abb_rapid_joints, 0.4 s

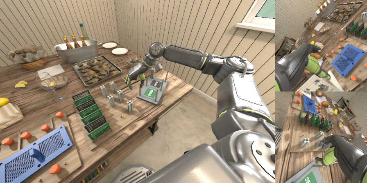R joints 91 58 -87 97 112 -64 -37, 483 -203 164, 0 -2 -100, 30 95 -2, 42, tips 15 18 124, 24 75 125, 6 75 125, -10 41 66, -21 40 59. L joints 111 93 -70 118 -87 93 -154, 354 413 324, 1 -1 -100, -100 0 -1, 96, tips 15 12 123, 21 -106 124, 4 -106 125, -13 -107 122, -28 -104 102. Torso joints 334. Base. Camera 95 -33 546, 64 -30 -71, -42 -91 0
T_ROB_R: MoveAbsJ [91.4,57.5,-86.6,97.3,111.5,-64.2,-36.7], vmax, fine, tool0;
T_ROB_R: g_MoveTo 42.0;
T_ROB_R: Set_thumb [14.7,18.2,124.2];
T_ROB_R: Set_index [24.0,75.1,125.2];
T_ROB_R: Set_middle [5.8,75.2,125.4];
T_ROB_R: Set_ring [-10.2,40.7,66.1];
T_ROB_R: Set_little [-21.3,39.6,59.1];
T_ROB_L: MoveAbsJ [111.1,92.7,-69.8,118.1,-87.2,93.0,-154.3], vmax, fine, tool0;
T_ROB_L: g_MoveTo 96.0;
T_ROB_L: Set_thumb [15.0,12.0,123.1];
T_ROB_L: Set_index [21.1,-105.6,124.2];
T_ROB_L: Set_middle [4.0,-106.2,125.3];
T_ROB_L: Set_ring [-12.6,-106.9,121.5];
T_ROB_L: Set_little [-28.2,-104.4,102.2];
Set_torso [334.5];
Set_base [0.0,0.0,0.0];

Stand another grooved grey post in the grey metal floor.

T_ROB_R: MoveAbsJ [89.2,53.6,-84.2,97.8,116.2,-69.7,-49.1], vmax, fine, tool0;
T_ROB_R: g_MoveTo 41.9;
T_ROB_R: Set_thumb [14.7,17.7,124.2];
T_ROB_R: Set_index [24.0,75.6,125.2];
T_ROB_R: Set_middle [5.7,75.8,125.4];
T_ROB_R: Set_ring [-10.3,40.7,65.8];
T_ROB_R: Set_little [-21.6,39.5,58.4];
Set_base [0.1,0.0,0.0];
